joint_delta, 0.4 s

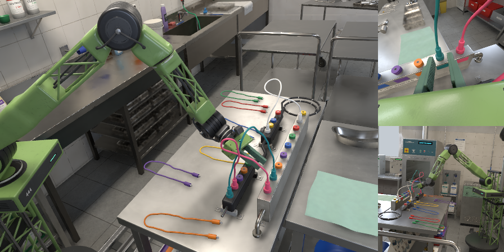R joints -8 53 101 61 -52 149, 1045 -30 147, 71 -59 -38, -61 -79 10, 28. Torso joints 774. Base. Camera 916 -822 829, -11 84 -53, 99 6 -12

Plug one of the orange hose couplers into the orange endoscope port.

R512437591417551266500 B500500500
